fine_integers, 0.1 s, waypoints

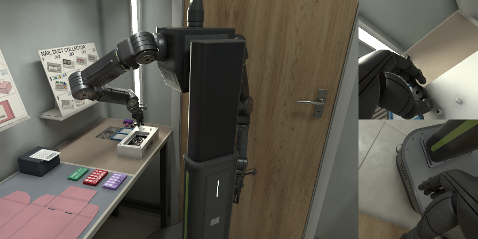R -1 -290 511, 29 -49 -82, -41 71 -57, 81, tips 13 -10 103, 18 89 104, 3 90 105, -11 90 102, -24 88 86. L 424 110 836, -2 0 -100, -79 61 2, 23, tips 13 -22 104, 20 -57 105, 5 -57 105, -8 -34 50, -18 -33 46. Base. Camera -882 587 1400, 81 -46 -36, -48 -88 2
-55,-29019,51134,-7330,27621,-8625,8060,1258,-1042,10327,1773,8901,10426,332,8964,10527,-1053,8993,10217,-2366,8786,8575,42376,10990,83620,13762,-28006,-206,2265,1336,-2190,10411,2001,-5698,10496,462,-5733,10548,-799,-3426,5030,-1827,-3322,4641,0,0,0

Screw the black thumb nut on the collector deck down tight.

31,-29084,51131,-7335,27627,-8604,8060,1252,-1034,10330,1776,8898,10428,330,8961,10529,-1056,8989,10218,-2368,8783,8577,42724,11251,83727,23094,-21360,37,2346,1308,-2084,10492,1998,-5746,10494,542,-5723,10546,-805,-3414,5326,-1825,-3319,4851,-1,-3,1
